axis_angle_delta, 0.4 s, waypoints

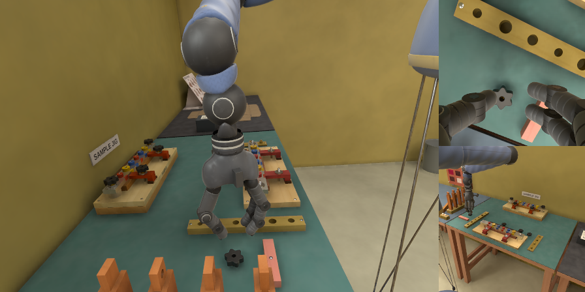R 590 168 77, 0 0 -100, -88 -48 0, 37, tips 0 -31 177, 15 29 178, -15 29 178. Camera 511 585 426, 21 -91 -36, -98 -19 -9

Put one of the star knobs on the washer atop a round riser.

position: 0.5 2.5 -1.7; rotation: -0.05 -0.17 -0.98 2.2; gripper: 3.7; thumb: 0.0 0.0 0.0; index: 0.0 0.0 0.0; middle: 0.0 0.0 0.0
